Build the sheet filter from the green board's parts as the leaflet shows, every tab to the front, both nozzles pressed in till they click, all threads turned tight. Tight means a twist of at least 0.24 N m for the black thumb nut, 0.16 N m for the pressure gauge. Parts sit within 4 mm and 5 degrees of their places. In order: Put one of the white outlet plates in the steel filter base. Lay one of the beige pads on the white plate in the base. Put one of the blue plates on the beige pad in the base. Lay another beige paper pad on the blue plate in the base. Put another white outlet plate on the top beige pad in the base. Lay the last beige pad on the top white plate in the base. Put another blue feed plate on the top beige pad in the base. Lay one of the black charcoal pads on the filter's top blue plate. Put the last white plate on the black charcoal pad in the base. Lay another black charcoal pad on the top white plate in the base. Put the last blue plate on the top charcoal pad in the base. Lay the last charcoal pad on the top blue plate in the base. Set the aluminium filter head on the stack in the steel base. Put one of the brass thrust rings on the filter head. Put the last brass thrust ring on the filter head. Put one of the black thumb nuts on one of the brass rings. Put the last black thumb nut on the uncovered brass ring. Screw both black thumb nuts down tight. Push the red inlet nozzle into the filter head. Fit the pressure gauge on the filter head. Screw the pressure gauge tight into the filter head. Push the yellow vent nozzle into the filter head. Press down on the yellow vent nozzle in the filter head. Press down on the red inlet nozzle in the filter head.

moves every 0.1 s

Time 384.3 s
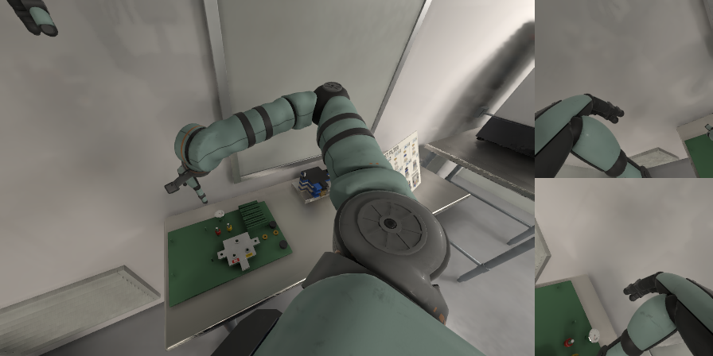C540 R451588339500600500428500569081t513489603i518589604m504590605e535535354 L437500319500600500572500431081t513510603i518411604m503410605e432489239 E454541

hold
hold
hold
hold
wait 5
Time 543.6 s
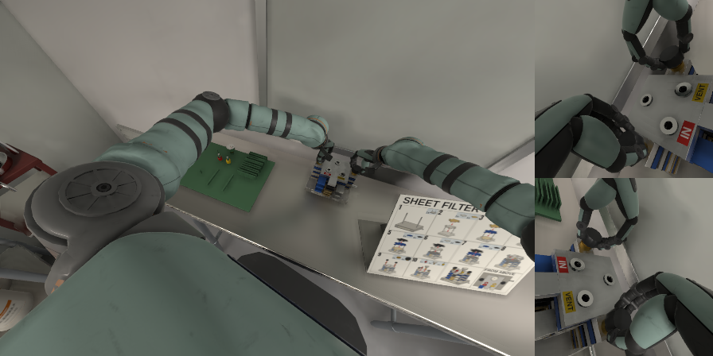C552 R584629358500600500480500598024t509522604i518557605m504560605e603560268 L554629371500600500426500433021t519478604i519446605m503443605e466563346 E533554

R502498499500502500500t499499500i501500500m500501500 L500498499500509500500
Rt499498500i500501500m500501500 L500498499500510500500
R502498498500500499500t500498500i499501500m500502500 L500498500500509500500t491475490
Rt500498500i499502500m500502500 L500498500500506500500
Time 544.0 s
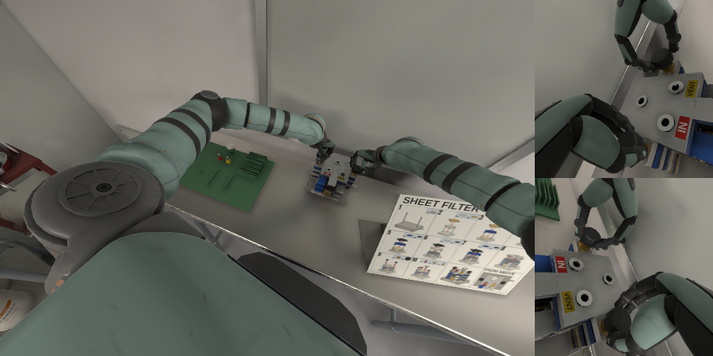C552 R584629358500600500481500598029t507519604i519559605m504563605e603559268 L554629371500600500418500443022t518478604i519446605m503443605e465562346 E533554

R501499499t501494500i499505500m500505500
Rt503494500i499506500 Lt490474490
Rt504496500i499506500m500502500
Ri499502500m500499500
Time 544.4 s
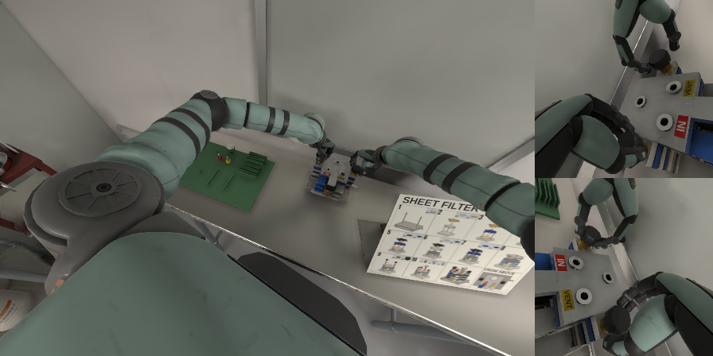C552 R584629358500600500481500598040t510514604i518565605m504567605e602559268 L554629371500600500417500445022t516479604i519446605m503443605e465562347 E533554

Rt503500501
Ri500499500
Lt490473489
R499499500
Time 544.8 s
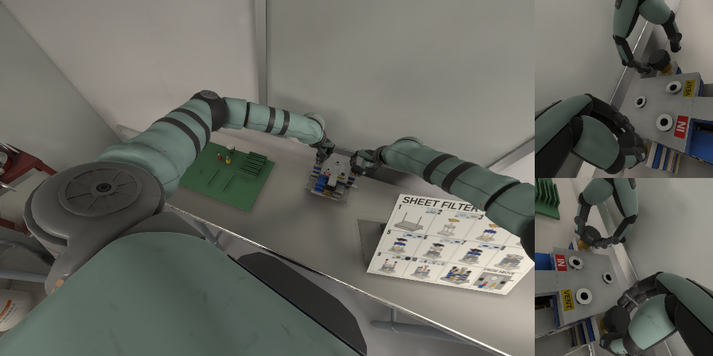C552 R584629358500600500481500598039t513514605i518565605m504566605e602559268 L554629371500600500417500445022t515479604i519446605m503443605e465562347 E533554

R499499501
hold
hold
L499498501500502500500t495478492i498511496m501508497
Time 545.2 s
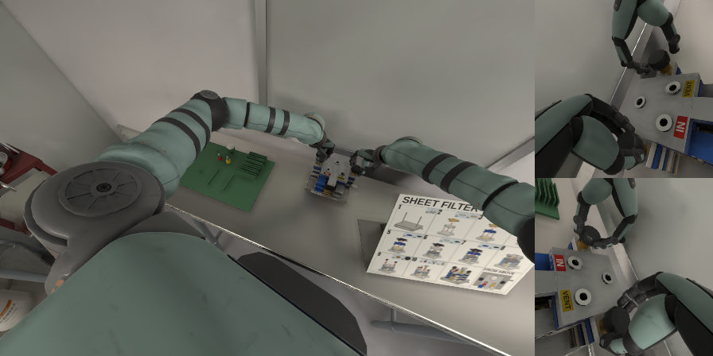C552 R584629359500600500481500598039t513514605i518565605m504566605e602560269 L554629371500600500416500445022t514479604i519447605m503442605e465562347 E533554

L499498501500500500500t497491498i499504499m501503499
R499499499500496500500 L500498501500492500500t500501500i500499500m500499500
R499499499500490500500 L500498501500483500500
R500498499500488500500 L499498500500479500500t499501500i500498500m500498500
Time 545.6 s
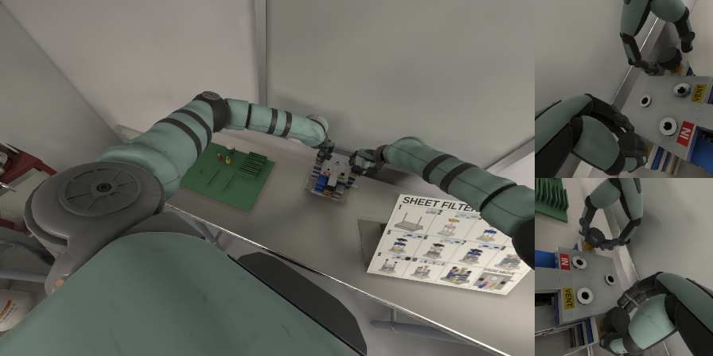C552 R584629359500600500472500596039t513514605i518565605m504566605e602561268 L554629372500600500427500432027t514483605i519445605m503441605e466562346 E533554

R500498498500490501500t500503500i500497500m500497500 L499498499501481500500t499492499i498502500m500501500
Rt500505500i500495500m500495500 L500499499501489500500t500483496i498509498m500505499
Rt500505500 Lt501483496
Rt500505500i500495500m500495500 Lt502480495i499510497m500506498
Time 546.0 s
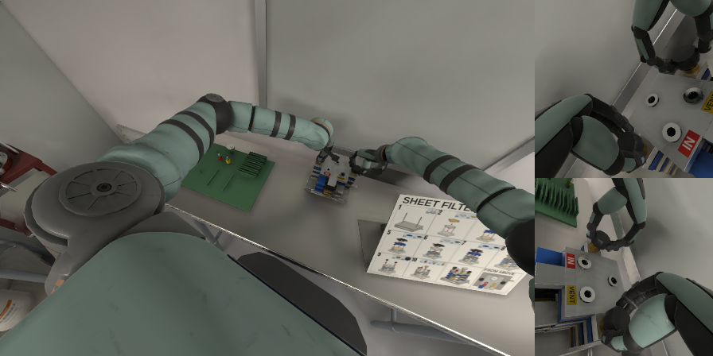C552 R584629358500600500466500594030t513518605i518561605m504561605e601564268 L554629371500600500437500422025t513481605i518445605m503442605e468564346 E533554

R499498499500499499500t500505500i500495500m500495500 Lt503478494i499512496m500506498
Rt500502500m500497500 Lt503475492i499514495m500507497
R499499499500502500500t500507498i500497499m500498499 L499498500500501500500t503473491i499516494m501508497
R500499499500508500500t501518495i499490498m500495498 L499498500500508500500t503470489i499517493m501509497
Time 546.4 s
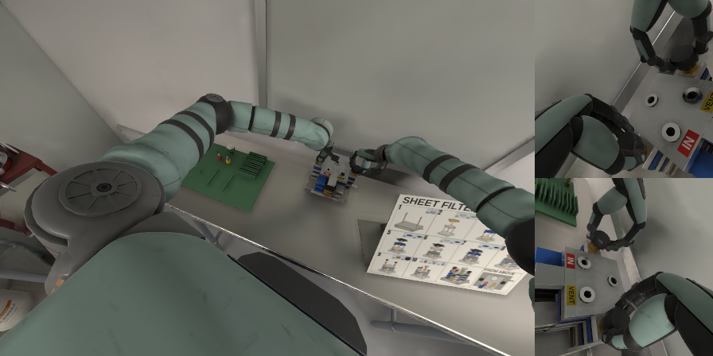C552 R584629359500600500468500595027t513519605i518558605m504559605e601563268 L554629371500600500435500424023t514480604i518446605m503442605e468563346 E533554

R500499499500515500500t503529490i499484495m500491497 L499498500500515500500t502470489i499518493m501510497
R499498499501523500500t503530488i499483494m500490496 L498498500500523500500
R500498499501528499500t504530488i499482494m500489496 L499499499500528500500m500509497e495492502
R501498500500526500500t507530488m500488496 L499498500500526500500
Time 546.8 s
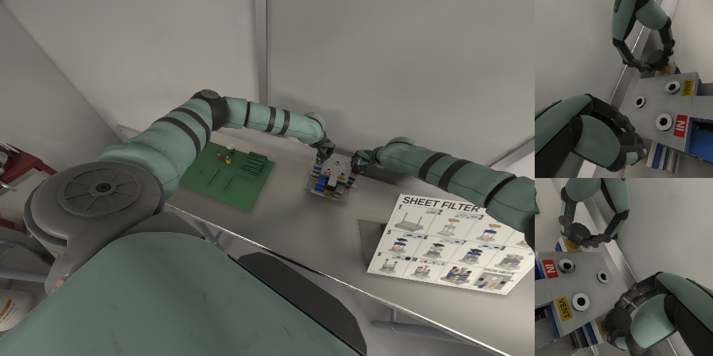C552 R584629359500600500501500600024t507521604i519557605m504560605e602557269 L554629371500600500413500450020t520477604i520447605m503443605e466562347 E533554

R502498500500520500500t510529489 L499498501500520500500t495473489
R502498500500512499500 L500498500500512500500
Rt512530488
Lt491473489
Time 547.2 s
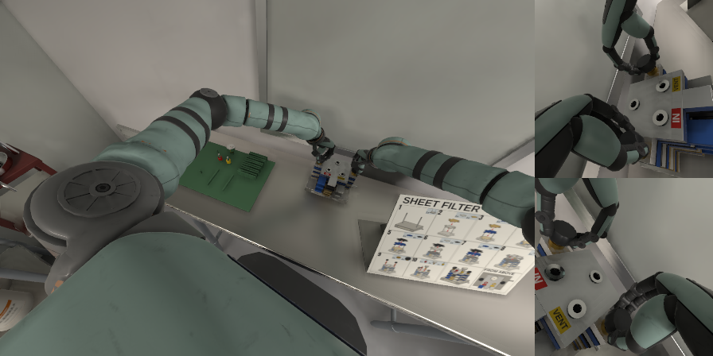C552 R584629359500600500515500599024t507521604i519556605m504559605e600555271 L554629372500600500407500463020t522477604i520446605m502444605e465561347 E533554

R502498499500501500500t513531488
Rt510524492i499488496m500491497 Lt497480493i498514495m501506497
Rt503508499i499496499m500497499 Lt497493498i499505498m501502499
R502498499t499500500i500501500m500501500 Lt500501500i500499500m500499500
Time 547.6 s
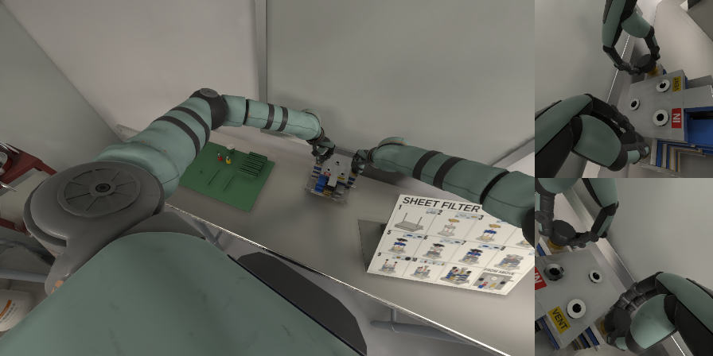C552 R584629359500600500515500599026t507520604i519556605m504559605e600555271 L554629372500600500407500463021t523478604i519445605m502444605e465561347 E533554

Rt499499500 Lt499501500i500499500m500498500
Rt500499500i500502500m500502500 Lt499501500i500498500m500498500
Rt500499500i499502500m500503500 Lt498502500i500498500m500497500
Rt501494499i499506500m500506500 Lt497505500i500494500m500494500
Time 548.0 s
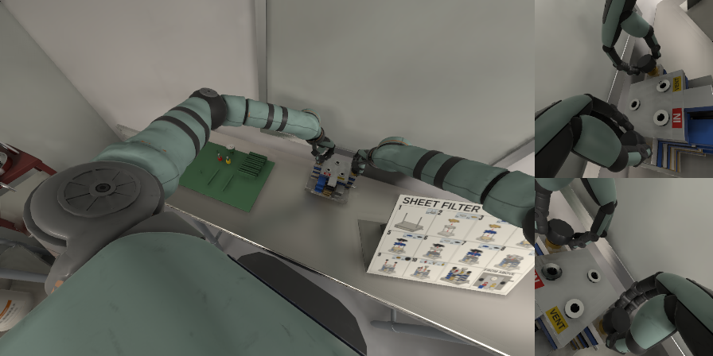C552 R584629359500600500516500599031t506517605i519559605m504562605e600555271 L554629372500600500407500463026t523481604i519443605m502441605e465561346 E533554

Rt504491499i499510500m500507500 Lt493510500i500491500m500491500
Rt505494500i499507500m500504500 Lt491510500i499492500m501494500
Rt504498500i500503500m500501500 Lt493505500
Rt503501501 Lt496500500i499498500
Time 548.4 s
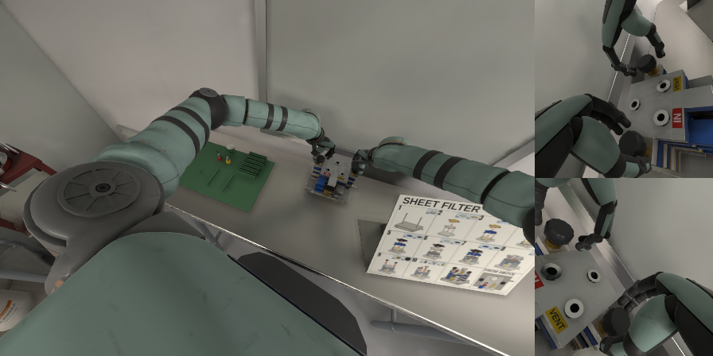C552 R584629359500600500516500599043t511511604i518567605m504567605e600554271 L554629371500600500407500463043t514489604i519434605m503434605e465561346 E533554

Li499499500
hold
Lt499499500
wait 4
R500498497
hold
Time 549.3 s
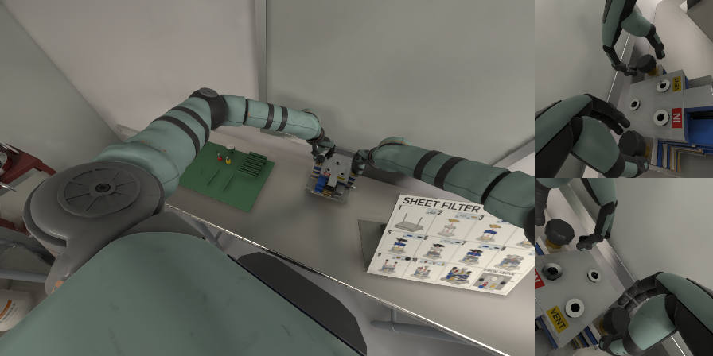C552 R584629358500600500516500599042t512512605i518567605m504567605e600554270 L554629371500600500407500463041t513488604i518434605m503434605e465561346 E533554

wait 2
Rt500503500i499498500m500499500 Lt500497500i500501500
Rt501508499i499495500m500497500 Lt500493499i500504500m500502500
R499498498500493500500t500503500i500498500m500499500 L500498498500493500500t500497500i500502500m500500501
R499499497500485500500t500499500 L500499498500485500500t500501500i500500501m500501500
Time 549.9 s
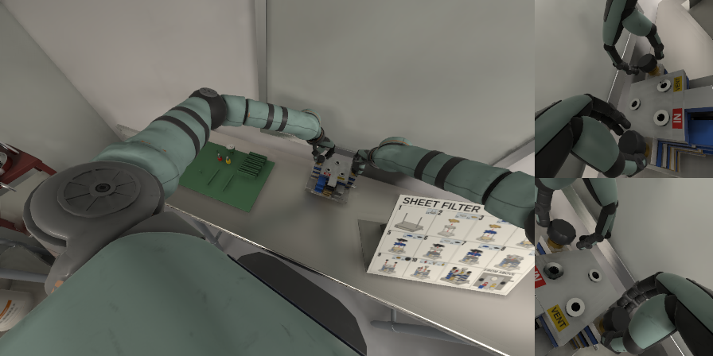C552 R584629358500600500512500599035t513517604i517563605m504565605e601555270 L554629371500600500409500459036t513484604i518436605m503435605e465561346 E533554

R500499497500482500500i500502500 L500499498501482500500i500499500
R500499497500483501500t500502500i500497500m500497500 L501498498501483500500t500498500i500503500m500503500
R500498498t500505500i500495500m500495500 Lt500496500i500506499m500504500
Rm500495500 Li500505500m500504500
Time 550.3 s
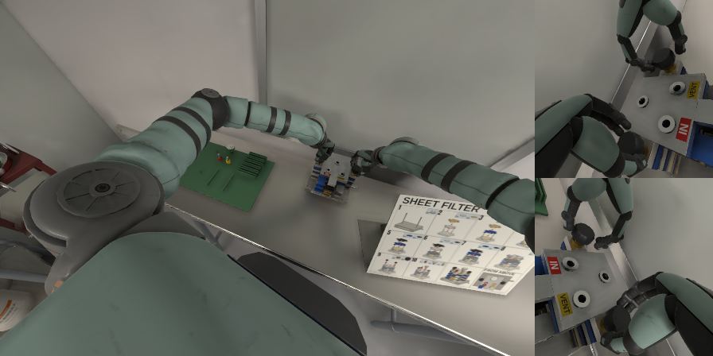C552 R584629358500600500490500600033t513516605i518562605m504563605e602557269 L554629371500600500420500441034t513484604i518438605m503437605e465561346 E533554

R500498499500499500500t500505500i500495500m500495500 L499498499500499500500t500501500i500505500m500505500
Rt500505500i500501500m500499500 Lt500501500i500504500m500505500
Rt500501500i500499500 Li500505500m500504500
R499498498500502500500t501513496i499492498m500496498 L500498499500502500500i500505500m500505500
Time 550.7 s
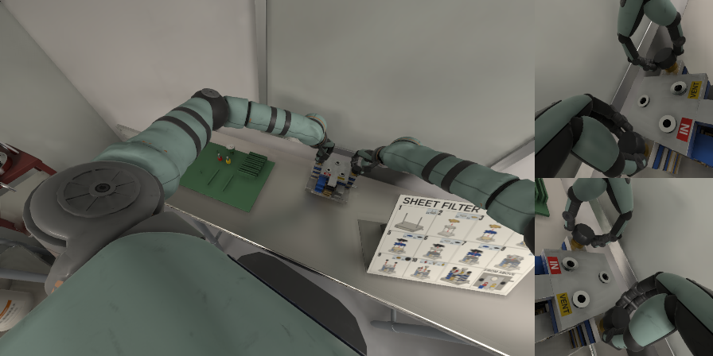C552 R584629358500600500489500599029t513519605i518561605m504561606e602558268 L554629371500600500420500440030t513485604i518443605m503442605e466561346 E533554

R500498498500508500500t502525491i499483495m500491497 L500499499500508500500t500495499i500503499m500501499
R500498498501514499500t503532486i499479493m500488496 L499499498500514500500t501482496i499510496m500505498
R499498499500517499500i499479493 L498498498500517500500t503470491i499517494m501508497
R500498499500516500500t505531487i499478493m500488496e493493506 L499498499500516500500t502471491i499518494m501509497
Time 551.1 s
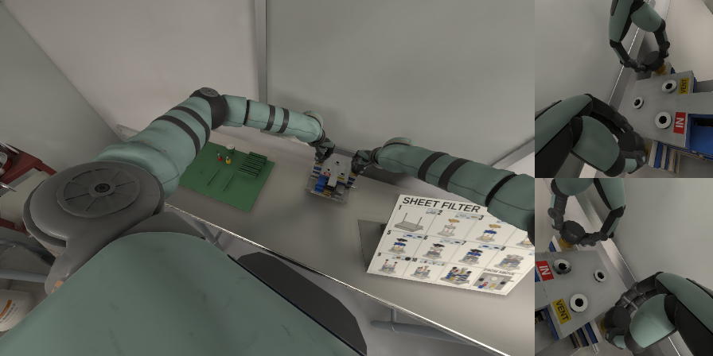C552 R584629358500600500507500600025t510522604i518558605m503560605e601555270 L554629371500600500411500455025t515481604i517445605m503443605e465560347 E533554

R501498499500510500500t507531487i499479493 L500498499500510500500t500472490i499519493m501510496
Rt509531487i498480493m500487496 Lt498472489i499521492m501511496
Lt496472489
Rt511532486 L500498499i501521491m501510496
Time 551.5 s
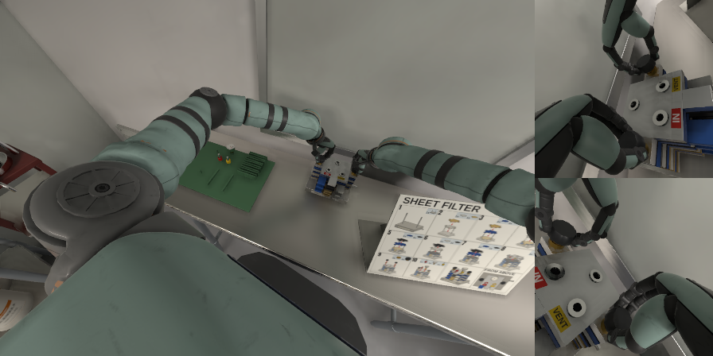C552 R584629358500600500515500599024t508522604i519557605m503559605e600553271 L554629371500600500407500463023t517480604i516445605m503444605e465560347 E533554

R502498498500502500500
R502498498500505500500 L500498499501503500500
R502498498501507499500 L500498499501507499500t495472489i497518493
R502498498501508499500 L500498499500508499500
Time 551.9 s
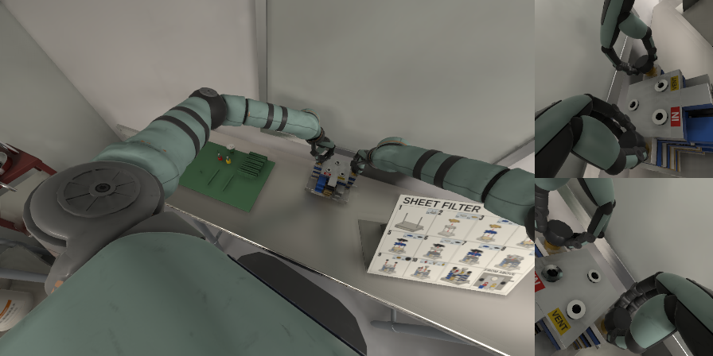C552 R584629358500600500520500598024t508522604i519557605m503559605e600553271 L554629371500600500405501468022t518480604i521447605m503444605e465561346 E533554

R502498499500508500500 L500498499500508500500
Rt512532486
L500498500500502500500t493472489i499519492m501511496
L500498500
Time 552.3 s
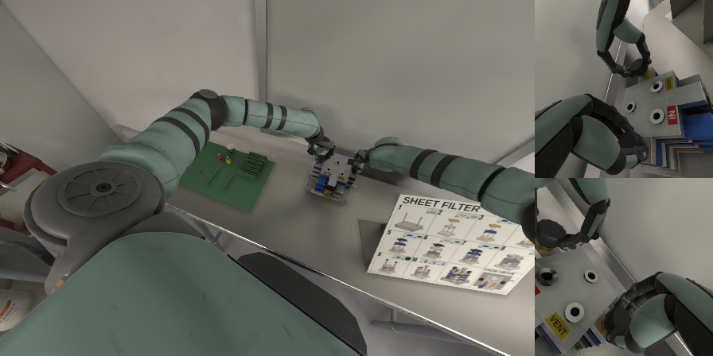C552 R584629359500600500526500596024t510522604i519557605m503559605e599553272 L554629371501600500403501474022t518480604i518446605m503443605e465562347 E533554

hold
R501498498500502500500 Lt492472489i497517493
R501498498500505500500 L500498499501504500500
R501498499500508499500t512532485 L500498499501507500500
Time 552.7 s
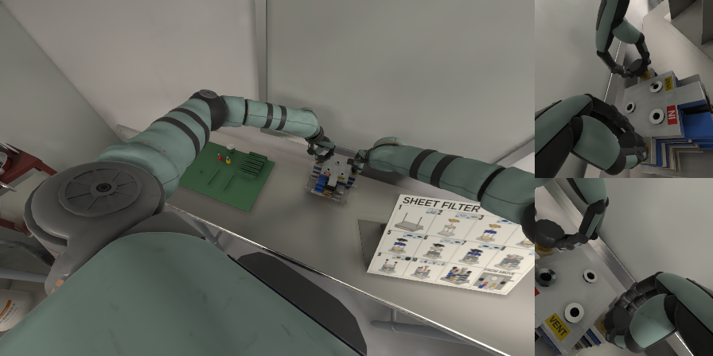C552 R584629359500600500529500596024t510522604i519558605m503559605e599553272 L554629371501600500403501476022t517480604i518446605m503444605e465562346 E533554

R501498499500509499500 L500498500500508500500
R501498498500508500500 L500498501500508501500
R501498499500505500500 Lt491472489i500518493
R501498499t510531486i498478492 L499498501500502500500
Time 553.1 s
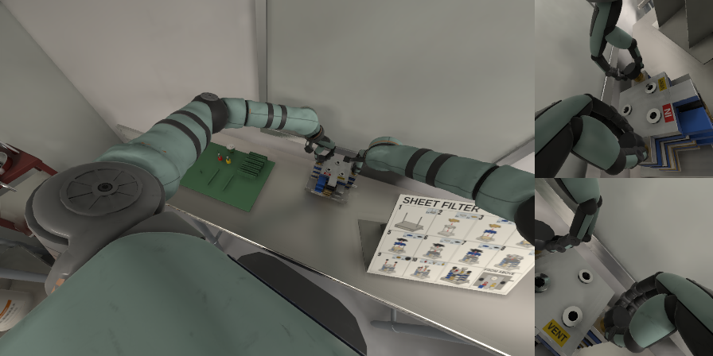C552 R584629359500600500538500592024t512522604i519558605m503559605e597553273 L554629371500600500401500485022t518480604i518446605m503444605e465563346 E533554

Lt490471488
hold
L500498500501502500500t489471488i497516494
R501498499500504500500 L500498501501504500500
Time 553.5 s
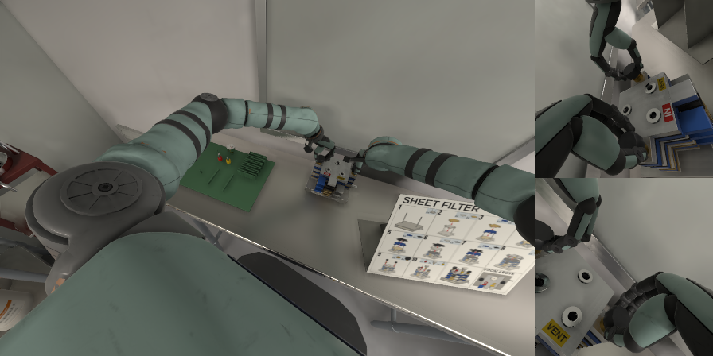C552 R584629359500600500538500592024t512522604i519558605m503559605e597553273 L554629371500600500401500486022t517480604i519447604m504444605e465563346 E533554

R501498499500508500500 L500498501500507500500
R501498499500509500500 L500498501500508500500
R501498499500508500500 L500498501501508500500t489471488i500517493
R501498499500505500500
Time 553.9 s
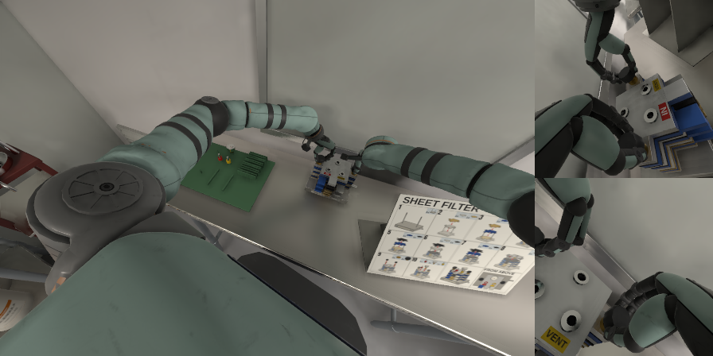C552 R584629359500600500548500588024t513522604i519558605m503559605e596553274 L554629371500600500400500496022t516480604i518446605m503444605e466565346 E533554

L500498502500503500500
hold
hold
Rt507524491i498483494m501491497 Lt494477493i498512496m501509497
Rt503509498i499494499m500497499 Lt496492498i499504499m500503499
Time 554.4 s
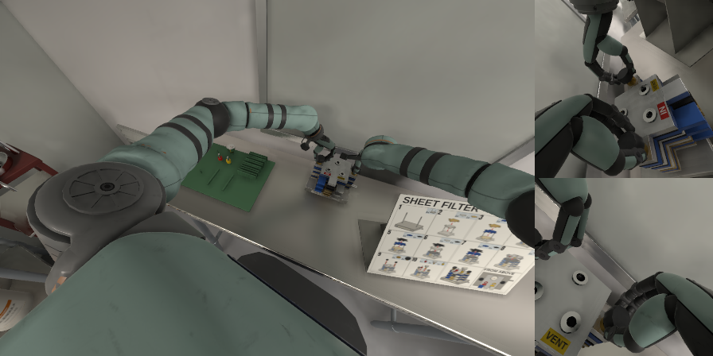C552 R584629359500600500549500587024t513522604i519558605m503559605e596553274 L554629371500600500400500498023t516480604i520447605m504443605e466566346 E533554

Rt500499500i500501500m500501500 Lt500501500i500499500m500499500
Rt500499500i500501500 Lt499501500i500499500
R500498498t501499500i500502500m500502500 Lt498501500i500499500m500498500
R499498498500501500500t501499500i500502500m500503500 Lt497501500i500498500m500497500
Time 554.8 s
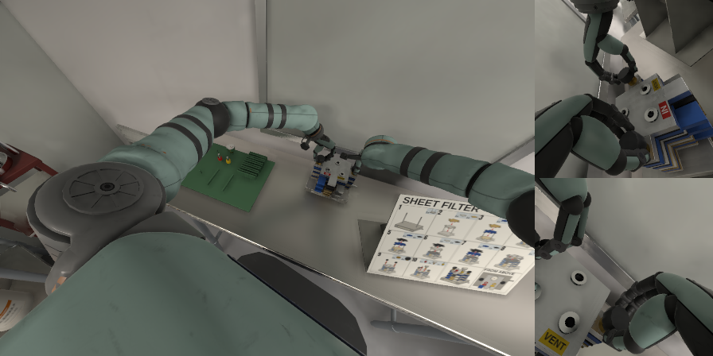C552 R585629359500600500549500587029t512519604i519560606m503560605e595553274 L554629371500600500400500499027t518483604i520445605m504442605e466566345 E533554

Rt501494500i500505500m500506500 Lt496504499i500494500m500494500
Rt501491500i499508500m500507500 Lt495507499i499489500m500492500
Rt500494500i499505500m500504500 Lt495506499
Ri499502500 Lt497502500
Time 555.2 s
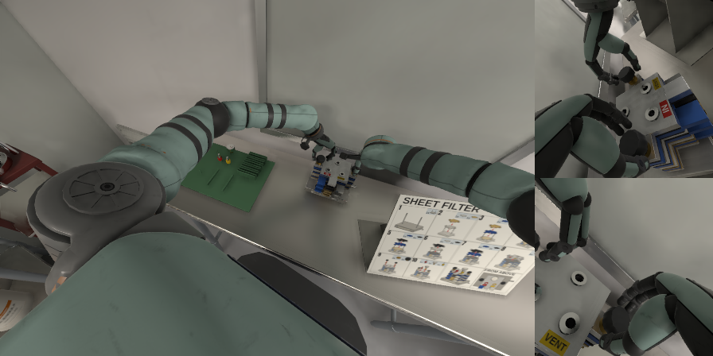C552 R584629358500600500550500587043t513512604i518567606m503567605e595553274 L554629371500600500400500499042t514489604i519435605m504435605e466566345 E533554

Rm501500500 Lt499499501i499498500
Ri500499500
hold
Rt500501500
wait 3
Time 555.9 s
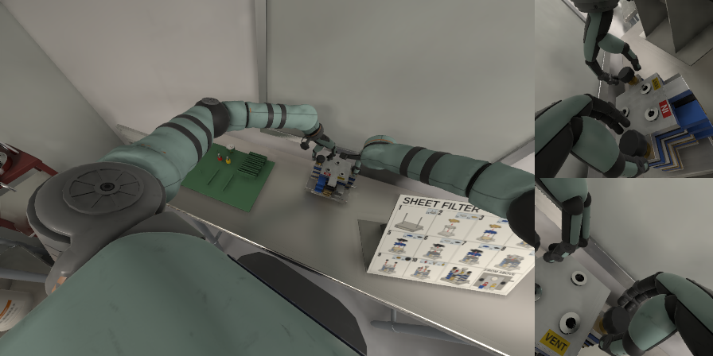C552 R584629358500600500550500587042t513512604i518567606m504567605e595553274 L554629371500600500400500499042t513488605i518433605m504433605e466566345 E533554

hold
L500498497e502498500
Le502498500
hold
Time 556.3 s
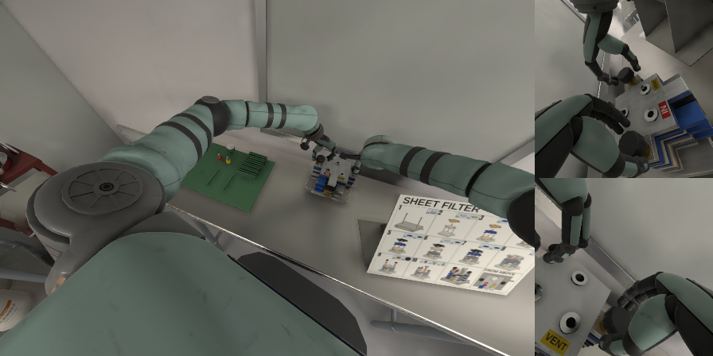C552 R584629358500600500550500587042t513512604i518567606m504567605e595553274 L554629371500600500400500499042t513488605i518433605m504433605e466565345 E533554

hold
R500493498t500499500i500501500m500501500 L500493499
R500487498 L499486499500499500500
R500481498e501488501 L491479500500496500500
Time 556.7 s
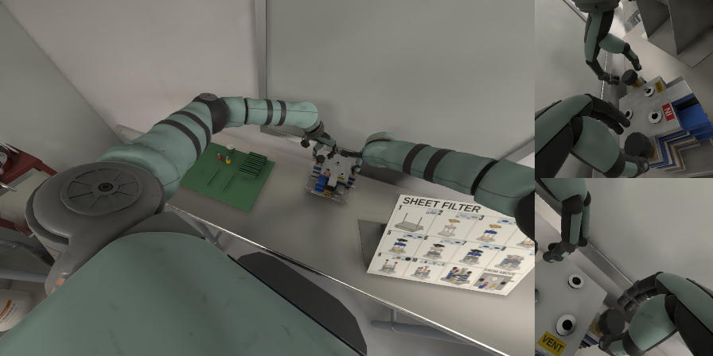C552 R584626358500600500550500587043t513512604i518567606m504568605e596551273 L553625371500600500400500497042t513488605i518433605m504433605e465563346 E533554

R497478499500498500500e500484501 L480476503500493500500
R489482503500492500500e498492502 L465486508500488500500
R481488506500486500500 L453498512500484500500t500497500i500503500m500503500
R478492507500484500500 L448505513500483500500t500495500i500505500m500505500
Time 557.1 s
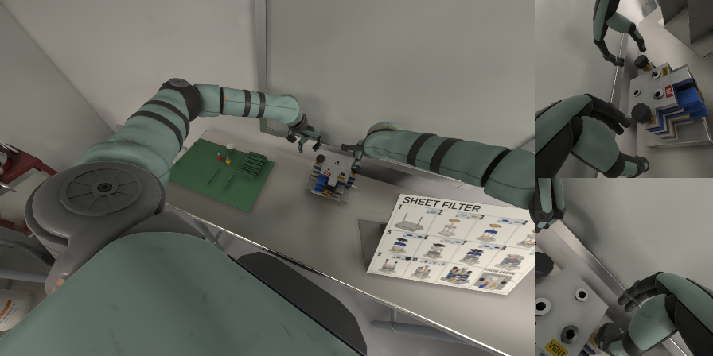C552 R579619361500600500537500593044t513511604i518568606m504568605e596546274 L537621376501600501403501477040t513487605i518435605m504435605e450556347 E533554

R478492508500484500500 L448507513500483500500t500498500i500501500m499500500
R478492508500484500500 L450508513499482500500t501490498i499505499m500503499e466491494
R479493507500484500500 L451509512499482501500t500498500i500502500m500502500
R479497506500483501500 L450509512500483501500t500492499i500505500m500503500
